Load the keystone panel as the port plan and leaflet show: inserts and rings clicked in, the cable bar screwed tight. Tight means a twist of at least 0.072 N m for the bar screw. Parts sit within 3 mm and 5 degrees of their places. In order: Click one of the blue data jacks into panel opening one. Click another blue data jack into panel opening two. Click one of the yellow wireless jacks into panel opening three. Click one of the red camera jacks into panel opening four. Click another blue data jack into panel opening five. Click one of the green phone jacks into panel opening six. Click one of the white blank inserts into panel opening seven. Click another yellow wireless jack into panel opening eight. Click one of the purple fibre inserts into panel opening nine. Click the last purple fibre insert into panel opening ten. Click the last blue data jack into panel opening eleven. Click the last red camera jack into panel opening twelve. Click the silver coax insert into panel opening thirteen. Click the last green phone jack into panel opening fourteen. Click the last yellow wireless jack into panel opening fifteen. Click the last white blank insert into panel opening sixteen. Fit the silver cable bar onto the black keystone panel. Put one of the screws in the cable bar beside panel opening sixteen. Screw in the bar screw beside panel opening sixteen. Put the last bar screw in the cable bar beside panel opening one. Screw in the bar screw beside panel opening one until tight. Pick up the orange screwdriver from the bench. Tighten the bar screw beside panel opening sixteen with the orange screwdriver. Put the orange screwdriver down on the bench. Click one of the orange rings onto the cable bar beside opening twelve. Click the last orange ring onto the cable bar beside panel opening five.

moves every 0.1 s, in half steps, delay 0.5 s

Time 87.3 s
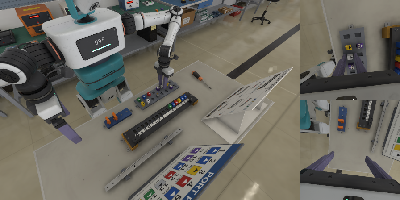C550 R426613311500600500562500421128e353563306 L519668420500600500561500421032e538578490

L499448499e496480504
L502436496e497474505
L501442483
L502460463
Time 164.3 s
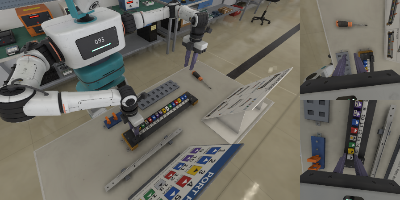C550 R478660332500600500561500421032e411571306 L558630423500600500562500421032e536572494

R552498414
R555500414
R546514428
R533528447
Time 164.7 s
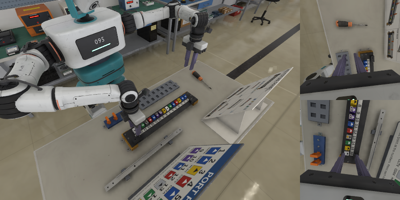C550 R480652328500600500562500422042e410567306 L558630423500600500562500421032e536572494

R519538470
R508540488
R503528497
hold
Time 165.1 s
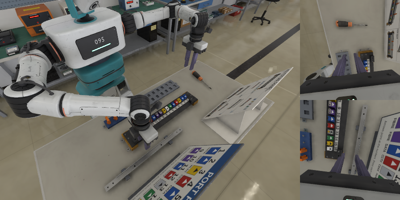C550 R491650311500600501562501422042e417570309 L558630423500600500562500421032e536572494

hold
hold
R500514500500502500500
R500530500
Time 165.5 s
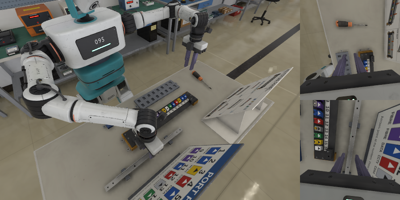C550 R496658303500600500562501422042e423576312 L558630423500600500562500421032e536572494

R500542500
R500544500
R500536500
R500524500
